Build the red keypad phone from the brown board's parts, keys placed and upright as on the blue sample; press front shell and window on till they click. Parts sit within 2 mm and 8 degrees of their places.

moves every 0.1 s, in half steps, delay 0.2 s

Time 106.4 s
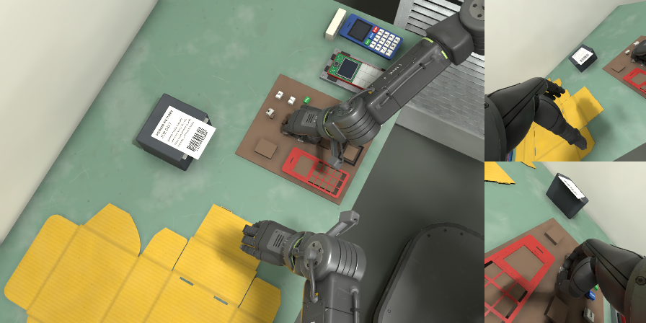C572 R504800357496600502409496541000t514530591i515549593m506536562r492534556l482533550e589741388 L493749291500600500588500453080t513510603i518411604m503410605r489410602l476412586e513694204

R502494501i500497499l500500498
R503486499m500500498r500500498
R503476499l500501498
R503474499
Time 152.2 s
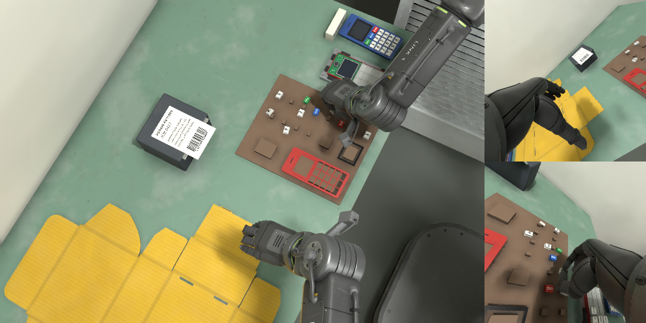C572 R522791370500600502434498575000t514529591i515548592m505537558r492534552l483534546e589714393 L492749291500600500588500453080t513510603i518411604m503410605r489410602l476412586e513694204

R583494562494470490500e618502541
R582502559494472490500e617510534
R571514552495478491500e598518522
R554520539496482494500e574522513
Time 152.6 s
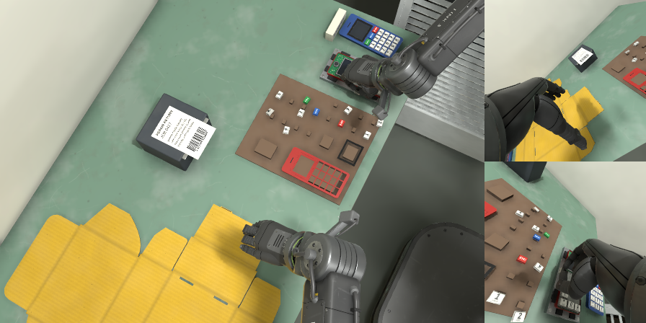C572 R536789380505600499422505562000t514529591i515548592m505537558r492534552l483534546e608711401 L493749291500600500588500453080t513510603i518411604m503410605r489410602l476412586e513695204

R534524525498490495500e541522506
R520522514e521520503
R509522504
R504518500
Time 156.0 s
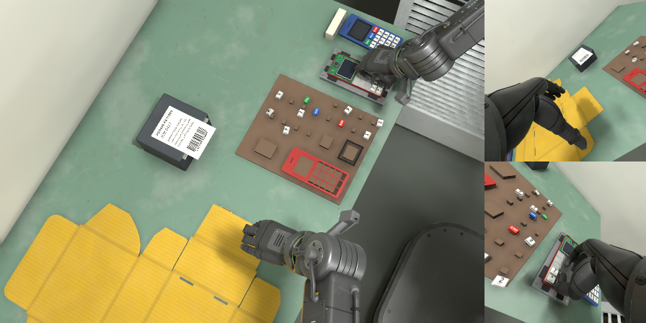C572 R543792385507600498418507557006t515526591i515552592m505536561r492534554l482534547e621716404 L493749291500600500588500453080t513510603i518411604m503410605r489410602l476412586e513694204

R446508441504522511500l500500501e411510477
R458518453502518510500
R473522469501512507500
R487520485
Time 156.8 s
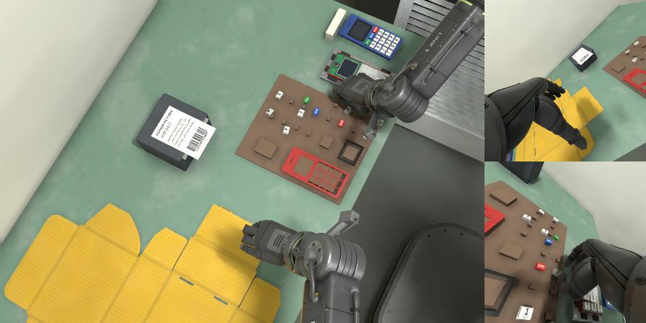C572 R530795372499600501429499571006t515527591i515552591m505537562r492534555l482533549e601720399 L493749291500600500588500453080t513510603i518411604m503410605r489410602l476412586e513695204

hold
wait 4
R501506498
R497512496
R497516496
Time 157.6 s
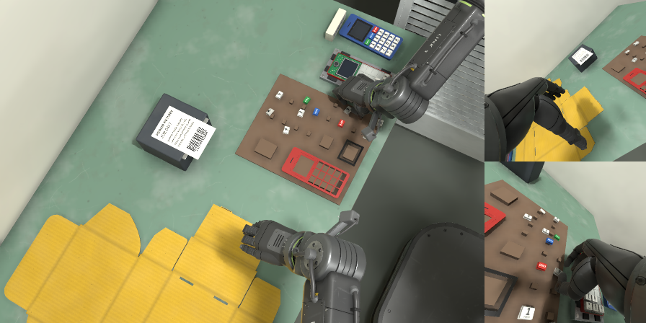C572 R530795372499600501429498571006t515527591i515552591m505537562r492534555l482533550e601720399 L493749291500600500588500453080t513510603i518411604m503410605r489410602l476412586e513695204

R499514497
R503510499
hold
hold
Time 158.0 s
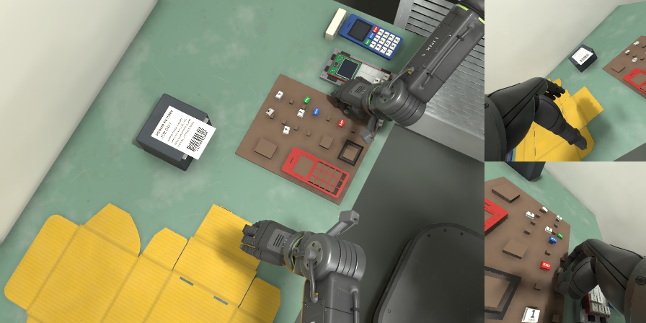C572 R529798371499600501429498571006t515527591i515552591m505537562r492534555l482533550e600722398 L492749291500600500588500453080t513510603i518411604m503410605r489410602l476412586e513695204

hold
Rt500504500i500495500
hold
Rt500504500i500495500
Rt500503500i501495500
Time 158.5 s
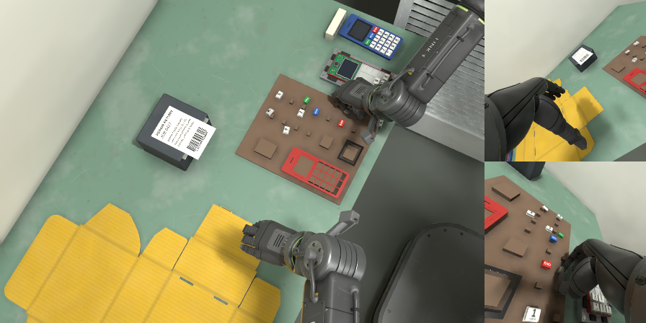C572 R529798371499600501429498571003t515528591i515550592m505537562r492534555l482533550e600722398 L493749291500600500588500453080t513510603i518411604m503410605r489410602l476412586e513695204

Rt500500499i500498499
Rt500501498m500500498r500500498l501501498
R501498498i500498498m500500497l501500498
R501494498t501504499i501497499r500500497
R501486498m500500498l500500498
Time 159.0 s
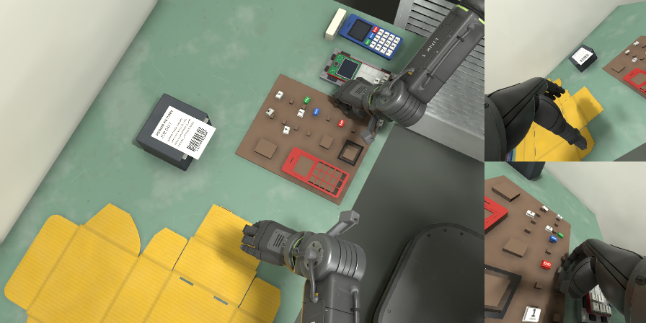C572 R529798371499600501429498571001t514529590i515548592m505537561r492534554l482533549e600722398 L493749291500600500588500453080t513510603i518411604m503410605r489410602l476412586e513695204

R503476499
R503476499
R502482501t500503498i500496498m500500499r500501499l500501499
hold
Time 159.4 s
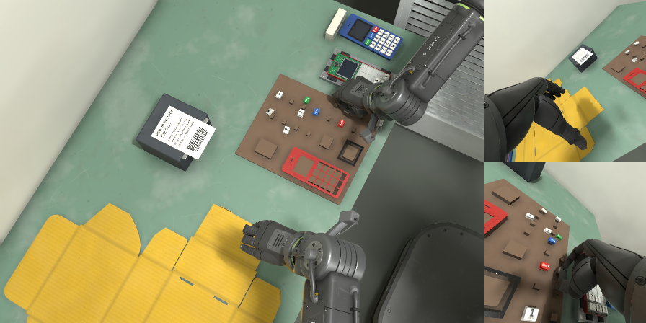C572 R529796371499600501429498571000t515530591i516548592m505537558r492534552l482533547e600721399 L493749291500600500588500453080t513510603i518411604m503410605r489410602l476412586e513695204

hold
hold
R506488505499496497500
R515476514497492496500
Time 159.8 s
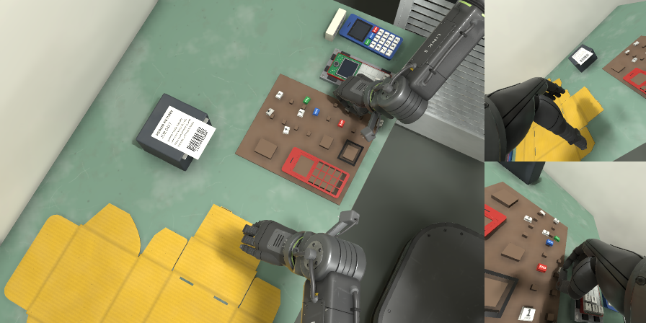C572 R529794371499600501429498571000t515529591i515548592m505537558r492535551l482534546e601720399 L493749291500600500588500453080t513510603i518411604m503410605r489410602l476412586e513695204

R533468533496486494500e552472521
R550470553495480493500e582468524
R567480569494478490500
R574492577494476490500
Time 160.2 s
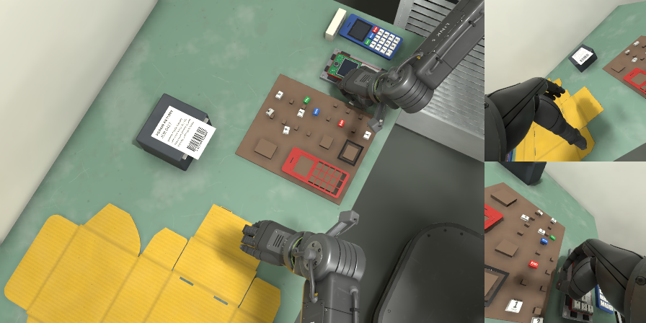C572 R533791375501600499425501566000t514529591i515548592m505537558r492535551l482534546e605718401 L492749291500600500588500453080t513510603i518411604m503410605r489410602l476412586e513694204

R566508571495480493500
R551520555495486496500
R532524535497492496500
R518524518
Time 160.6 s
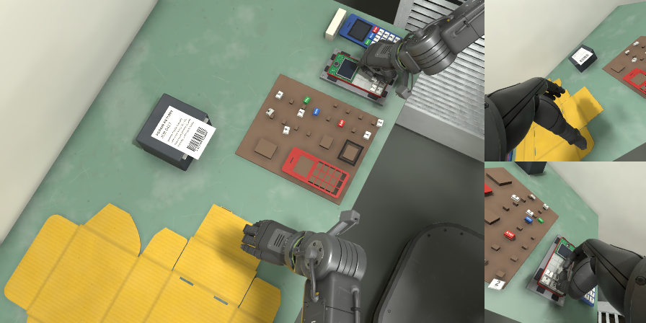C572 R545790387506600496417508555000t514529591i515548592m505537558r492535551l482534546e624715404 L493749291500600500588500453080t513510603i518411604m503410605r489410602l476412586e513694204

R508520506
R504516500
R503512499
R504508497
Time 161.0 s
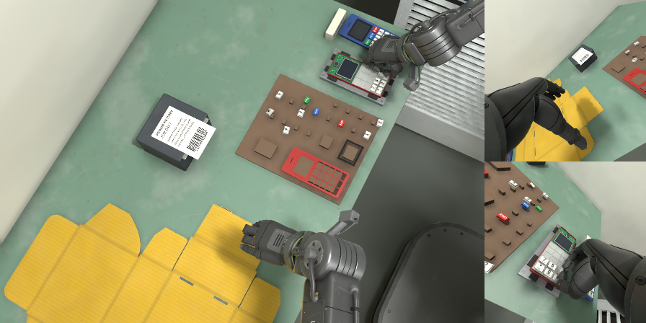C572 R548794391508600495416509553000t514529591i515548592m505537558r492535551l482534546e629717404 L493749291500600500588500453080t513510603i518411604m503410605r489410602l476412586e513694204

R502504496
R498502495
R495500496
hold
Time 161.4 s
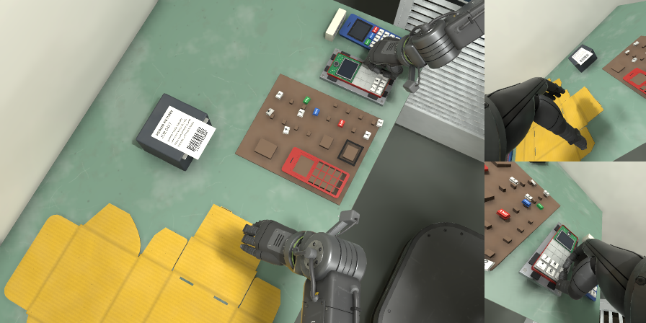C572 R548796391508600495416509553000t514529591i515548592m505537558r492535551l482534546e629717404 L493749291500600500588500453080t513510603i518411604m503410605r489410602l476412586e513694204

hold
hold
R501498498
hold
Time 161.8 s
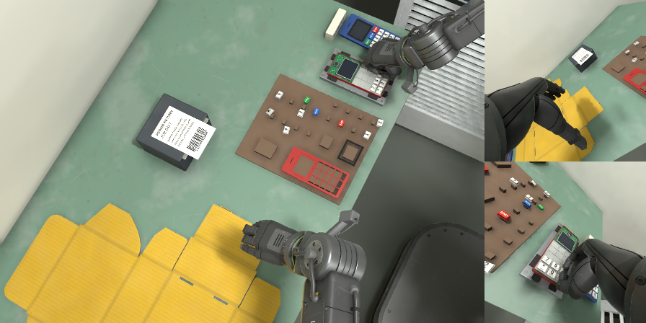C572 R547796390508600495416509553001t514529591i515548592m505537558r492535551l482534546e628717404 L493749291500600500588500453080t513510603i518411604m503410605r489410602l476412586e513694204

hold
hold
Rt501502499i501497498
Rt500501500i500499500
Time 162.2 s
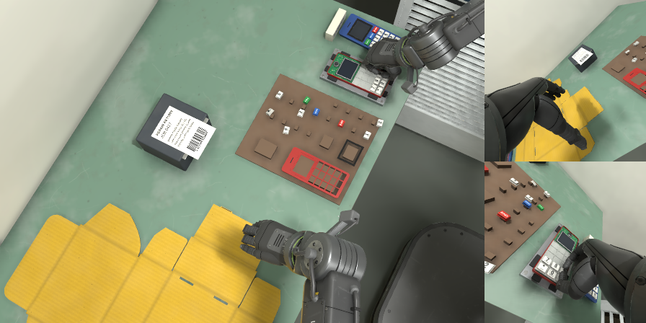C572 R547796390508600495416509553000t514529591i515548592m505537558r492535551l482534546e628717404 L493749291500600500588500453080t513510603i518411604m503410605r489410602l476412586e513694204

Rt500499500i500501500
Ri500502500
Rt500497500i500503500
Rt500498500i499504500m500500502r500500502l500500501
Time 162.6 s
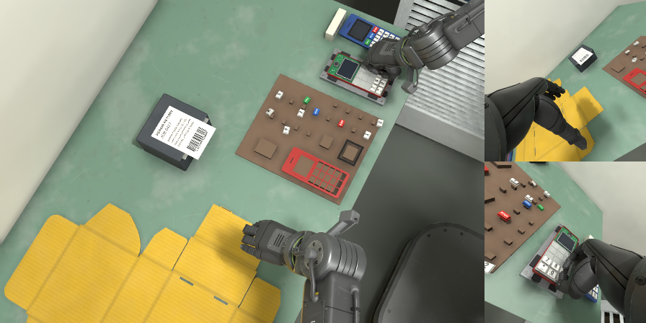C572 R547796390508600495416509553001t515529591i515548592m505537558r492535551l482534546e628717404 L493749291500600500588500453080t513510603i518411604m503410605r489410602l476412586e513694204

Rt500499500m500500503
Rm500500504l500500501
R501498498m500500502r499500502l500500501
R501492498m500500502l500500501
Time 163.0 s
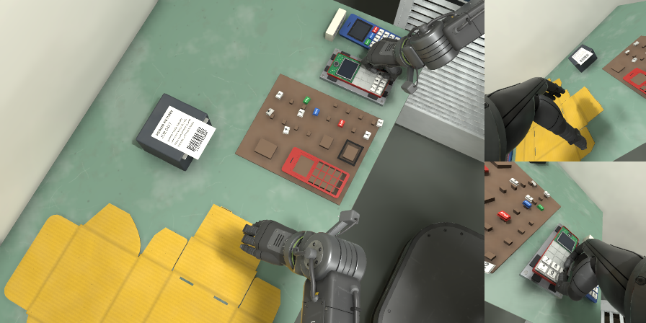C572 R547796390508600495416509553005t514527591i515552592m505536560r492535553l482534547e628717404 L493749291500600500588500453080t513510603i518411604m503410605r489410602l476412586e513694204

R499486497l500500501
R490480493502498501500r500500501l500500501
R478480485501498503500
R457482473503496504500r500499501e453488497 Le501500503
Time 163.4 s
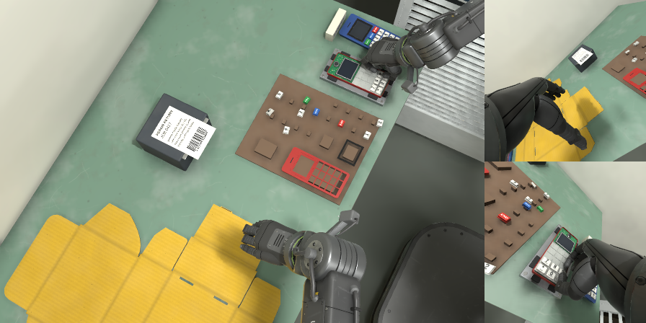C572 R547794390508600495416509553005t514527591i515552592m505536562r491534554l482534548e628717404 L493749291500600500588500453080t513510603i518411604m503410605r489410602l476412586e513694204

R438484464502496505500e430488493
R419488452502494505500l500499501
R405492444502494505500
R399496438504494506500
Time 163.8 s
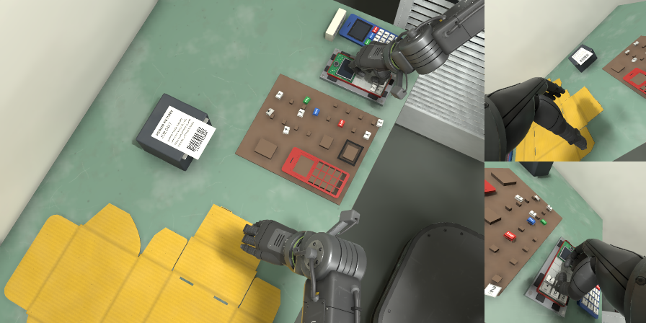C572 R539792386506600497415507552005t514527591i515552592m505536562r491534555l482534549e621716404 L493749291500600500588500453080t513510603i518411604m503410605r489410602l476412586e513694204

R395498437504494506500l501500501
R395502437504494506500e392508457
R397506437504494506500e396512448
R402512440503494508500e404516445
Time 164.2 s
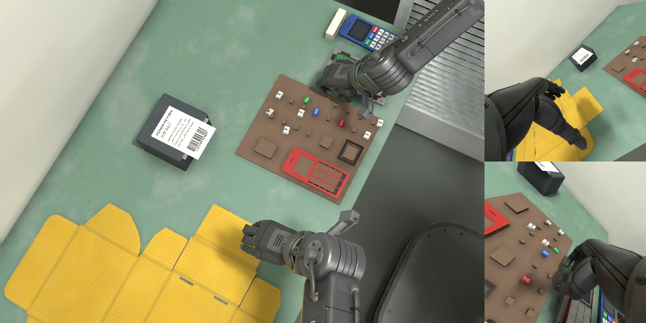C572 R522791377504600498413504549005t514527591i515552592m505536562r491533556l482533550e603716400 L493749291500600500588500453080t513510603i518411604m503410605r489410602l476412586e513694204

R410514446503494508500 Le497504501
R429520457
R447520468502496505500
R467518480
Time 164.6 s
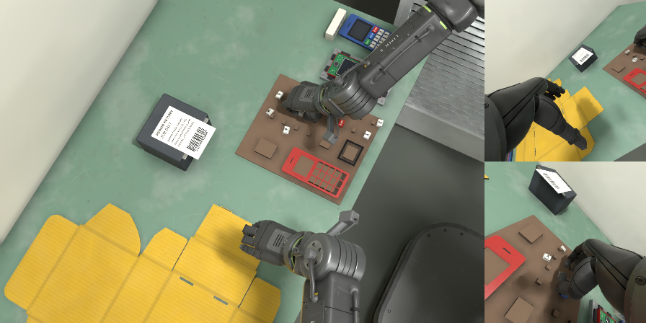C572 R504793366501600500411501545005t514527591i515552592m505536562r491533556l482533550e586718391 L492749291500600500588500453080t513510603i518411604m503410605r489410602l476412586e513693204

R484514492
R496510498
hold
hold
